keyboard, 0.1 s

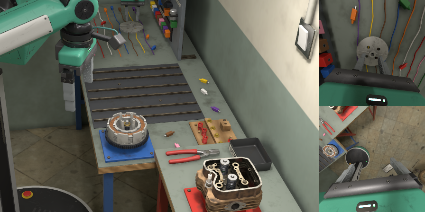R -141 635 981, 0 100 0, -20 0 -98, 110. L -72 1088 2343, 0 100 -1, -100 0 -9, 40. Base. Camera 1138, 3 56 83, 100 -5 0

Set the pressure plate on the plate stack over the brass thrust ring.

L> a1 f4 s1 e1
